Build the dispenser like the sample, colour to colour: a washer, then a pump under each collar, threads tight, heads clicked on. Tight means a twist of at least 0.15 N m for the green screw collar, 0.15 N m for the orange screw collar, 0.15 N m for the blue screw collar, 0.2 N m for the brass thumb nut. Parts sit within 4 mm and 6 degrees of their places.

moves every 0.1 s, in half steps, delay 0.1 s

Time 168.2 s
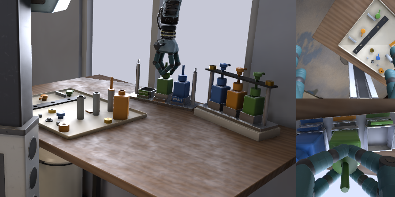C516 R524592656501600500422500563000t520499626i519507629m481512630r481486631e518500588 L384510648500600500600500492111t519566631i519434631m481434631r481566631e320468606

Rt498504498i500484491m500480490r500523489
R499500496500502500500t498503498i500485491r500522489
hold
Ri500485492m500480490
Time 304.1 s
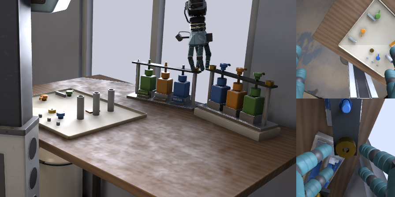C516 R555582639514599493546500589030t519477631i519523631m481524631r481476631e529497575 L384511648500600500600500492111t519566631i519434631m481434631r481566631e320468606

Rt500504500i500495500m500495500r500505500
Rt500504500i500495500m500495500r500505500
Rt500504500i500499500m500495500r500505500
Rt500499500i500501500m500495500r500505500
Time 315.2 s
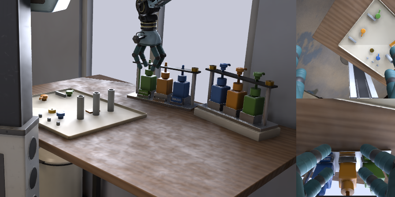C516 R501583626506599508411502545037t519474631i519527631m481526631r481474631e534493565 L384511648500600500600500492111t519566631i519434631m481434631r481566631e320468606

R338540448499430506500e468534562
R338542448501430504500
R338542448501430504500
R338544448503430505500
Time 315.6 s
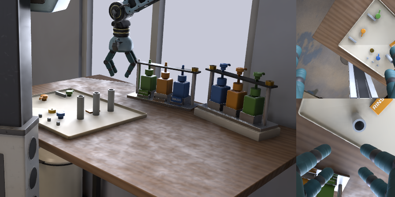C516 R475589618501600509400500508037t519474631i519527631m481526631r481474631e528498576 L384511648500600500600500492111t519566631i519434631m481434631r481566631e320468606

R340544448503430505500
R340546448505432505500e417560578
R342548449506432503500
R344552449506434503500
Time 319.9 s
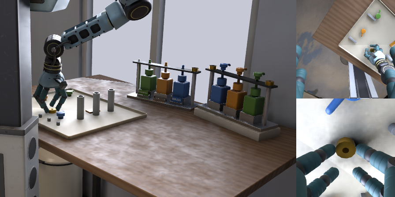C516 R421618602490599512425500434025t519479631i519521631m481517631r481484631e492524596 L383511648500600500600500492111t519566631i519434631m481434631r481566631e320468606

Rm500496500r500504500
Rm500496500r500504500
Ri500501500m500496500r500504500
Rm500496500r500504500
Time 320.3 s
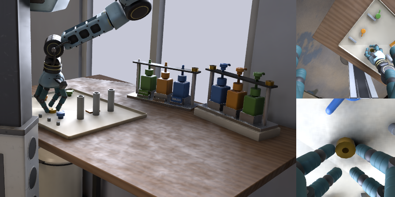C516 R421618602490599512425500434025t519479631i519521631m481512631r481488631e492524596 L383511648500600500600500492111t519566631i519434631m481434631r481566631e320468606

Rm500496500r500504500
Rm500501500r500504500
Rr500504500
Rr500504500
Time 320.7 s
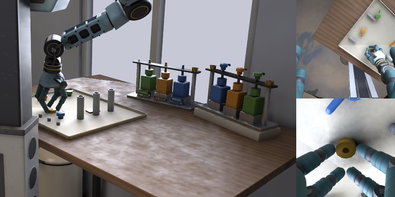C516 R421618602490599512425500434026t519479631i519521631m481510631r481492631e492524596 L383511648500600500600500492111t519566631i519434631m481434631r481566631e320468606

Rt500504499i500495499m500494498r500503498
Rt500505500i500496500m500496500r500502500
Rt500502500
Rt500499500i500501500m500497501r500501501
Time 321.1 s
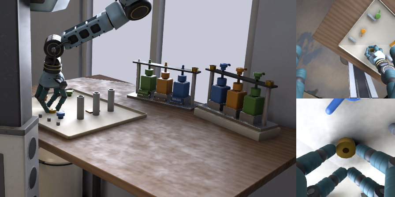C516 R421618602490599512425500434022t519481631i519520631m481509631r481494630e492524596 L383511648500600500600500492111t519566631i519434631m481434631r481566631e320468606

Rt500502499i500498499m500499499
Rt500507498i500492497m500493496r500507496
Rt500511497i500485495m500487493r500513493
Rt500511496i500483494m500485492r500515491
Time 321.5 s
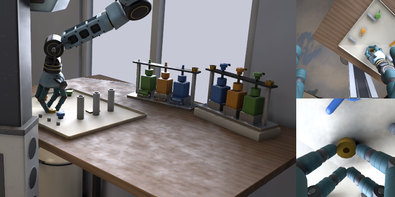C516 R421618602490599512425500434021t519483631i519520631m481507630r481496630e492524596 L383511648500600500600500492111t519566631i519434631m481434631r481566631e320468606

R506490503500494498500r500514492e502482511
R515468510501482496500e509462518
R534446528503454492500i500483494e520432525
R561434550504418485500e534402528
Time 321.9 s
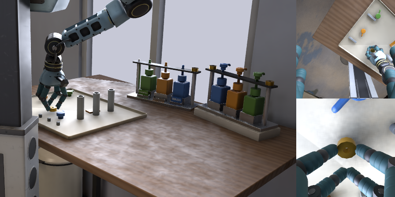C516 R423614604490599511431501428020t519483630i519520631m481507630r481496630e493520598 L383511648500600500600500492111t519566631i519434631m481434631r481566631e320468606

R582428570505386481500
R597428580504368476500e549394510
R602430585501362478500e551402498
R602432585501358478500e557428483
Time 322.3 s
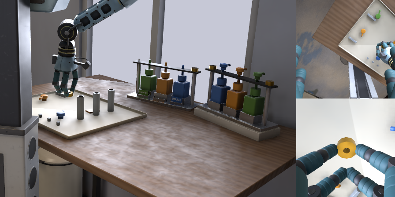C516 R437603616495599509489508401020t519483630i519520631m481507630r481496630e500503600 L383511648500600500600500492111t519566631i519434631m481434631r481566631e320469606

R602436585499358480500
R602438585497356479500
R602440585497356481500e538458478
R602440587495356483500e536468477
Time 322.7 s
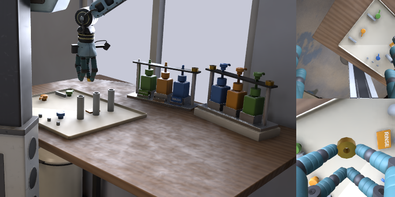C516 R453592629500600506562505422020t519483630i519520631m481507630r481496630e508494597 L383511648500600500600500492111t519566631i519434631m481434631r481566631e320468606

R602442585493356483500
R602444585490356484500
R602442585488356484500
R600444585486356486500
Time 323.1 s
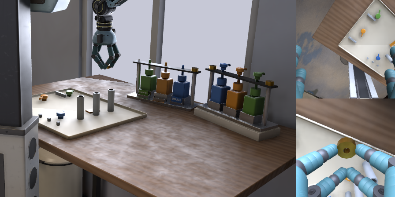C516 R469583643505600503599495488020t519483630i519520631m481507630r481496630e512490594 L383511648500600500600500492111t519566631i519434631m481434631r481566631e320469606

R600446585486356488500
R600448583483356489500
R602450583481358491500
R602454583479358491500
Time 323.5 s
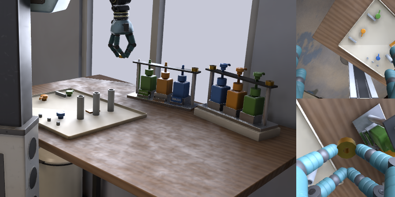C516 R485575657510599500578492562020t519483630i519520631m481507630r481496630e512489594 L383511648500600500600500492111t519566631i519434631m481434631r481566631e320468606

R593464577481368491500
R577476565483388493500
R554488545487418494500
R531496523492452497500
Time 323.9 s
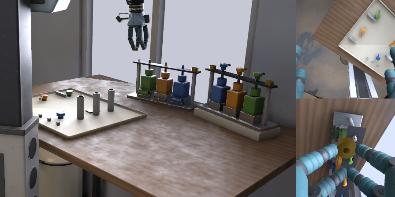C516 R499570669514599497525499597020t519483630i519520631m481507630r481496630e506492598 L384511648500600500600500492111t519566631i519434631m481434631r481566631e320468606

hold
R504500501500492498500
hold
hold
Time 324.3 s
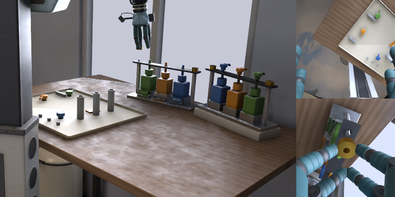C516 R501569670515599497516500599020t519483630i519520631m481507630r481496630e505492599 L384511648500600500600500492111t519566631i519434631m481434631r481566631e320468606

R502516500
R504532503
R504546503
R502550500
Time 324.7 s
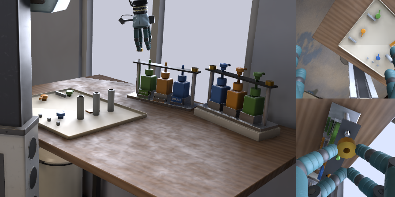C516 R501574671516599497516500599020t519483630i519520631m481507630r481496630e504495600 L384511648500600500600500492111t519566631i519434631m481434631r481566631e320468606

R500546498
R498534498
R498524498
R499518496
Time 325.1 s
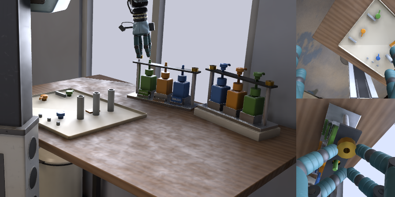C516 R501579671516599497516500599020t519483630i519520631m481507630r481496630e501498601 L384511648500600500600500492111t519566631i519434631m481434631r481566631e320468606

R499514496
hold
hold
hold
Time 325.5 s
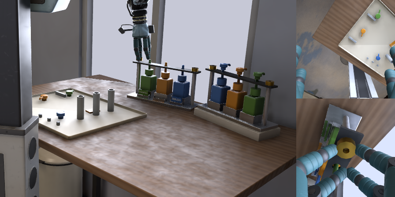C516 R501581671516599498516500599020t519483630i519519630m481507630r481496630e501499601 L383511648500600500600500492111t519566631i519434631m481434631r481566631e320468606

R497502491500548500500
R494502485500596500500
R489502482500636500500
R485502481500650500500
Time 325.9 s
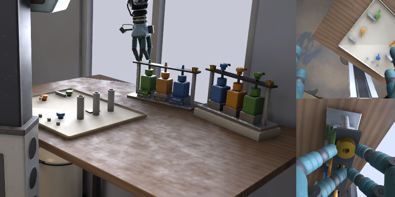C516 R501581669513599492551500586020t519483630i519519630m481507630r481496630e499501602 L383511648500600500600500492111t519566631i519434631m481434631r481566631e320468606

R482502485500654500500
R480502489500656500500
R477502492500658500500
R476502496500658500500e487504504
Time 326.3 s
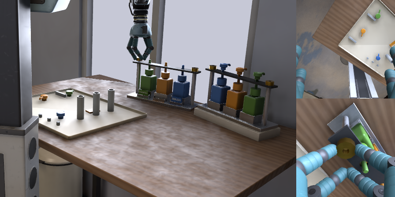C516 R498581667503599485598500518020t519483630i519519630m481507630r481496630e495503603 L383511648500600500600500492111t519566631i519434631m481434631r481566631e320468606

R477502503500658500500
R479502507500656500500
R480502511500656500500
R484500514500656500500
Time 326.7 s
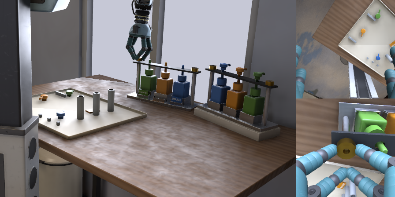C516 R494581668491599488578500438020t519483630i519519630m481507630r481496630e496503602 L383511648500600500600500492111t519566631i519434631m481434631r481566631e320468606

R487502516500656500500
R493502519502658500500
R497502520502658500500
R501502518502658500500e528476488
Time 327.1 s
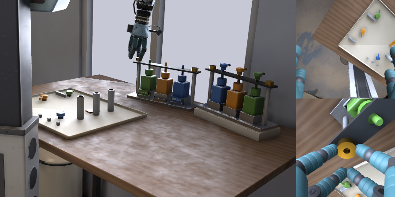C516 R493581672485599501493500400020t519483630i519520631m481507630r481496630e502501600 L384511648500600500600500492111t519566631i519434631m481434631r481566631e320468606

R507500517502656502500e521472493
R510502516502656502500
R514502512502656502500
R517502509500658500500e505484497
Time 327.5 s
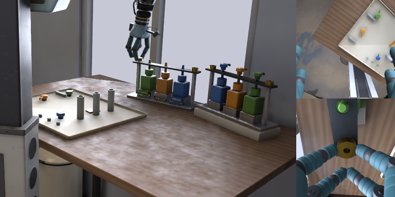C516 R494581675490599511427500431020t519483630i519519631m481507630r481496630e505496599 L384511648500600500600500492111t519566631i519434631m481434631r481566631e320468606

R519502505500658500500e500492500
R520502501500658500500e496496501
R521502497502658500500e493502505
R519502493502658500500e489506506
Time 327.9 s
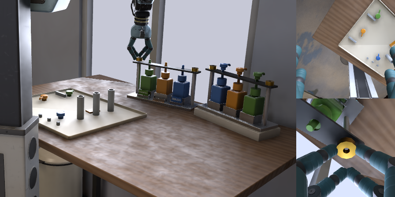C516 R498581676502599515401500510020t519483630i519519630m481507630r481496630e506495599 L384511648500600500600500492111t519566631i519434631m481434631r481566631e320468606

R518502489502658500500e482502509
R515502484502650500500
R510502487500610498500
hold
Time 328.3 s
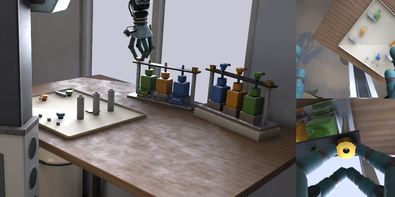C516 R501581674512599510438500579020t519483630i519519630m481507630r481496630e503495600 L383511648500600500600500492111t519566631i519434631m481434631r481566631e320469606

R503502496500526500500
hold
R500502498
hold
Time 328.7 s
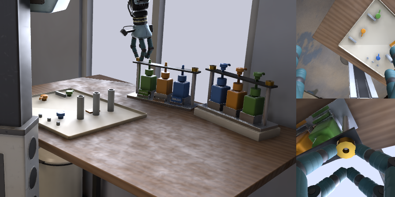C516 R501581674513599508448500585020t519483630i519519630m481507630r481496630e503495600 L383511648500600500600500492111t519566631i519434631m481434631r481566631e320469606

hold
Rt500505499i500491498m500493497r500507497
Rt500501500i500501500m500499500r500499500
Rt500498500i500502500m500502500r500498500
Rt500496500i500504500m500504500r500496500
Rt500493500i500507500m500513500r500488500
Rt500493500m500513500r500485500
